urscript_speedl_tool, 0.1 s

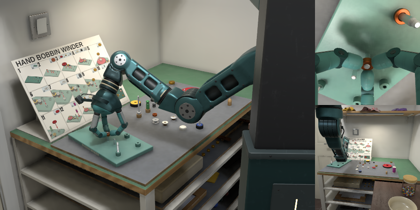R -174 622 1165, -2 100 -2, 66 3 75, 13, tips 0 -16 136, 13 8 136, -12 7 135. Base. Camera 664, -1 40 91, 100 2 0

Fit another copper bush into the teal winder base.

speedl(in_tool([-0.001, 0.001, 0.041, 0.00, 0.00, 0.00]), a=5)
rq_move(255)
set_thumb([0.000, 0.000, 0.000])
set_index([0.000, 0.000, 0.000])
set_middle([0.000, 0.000, 0.000])
set_base([0.000, 0.000, 0.00])
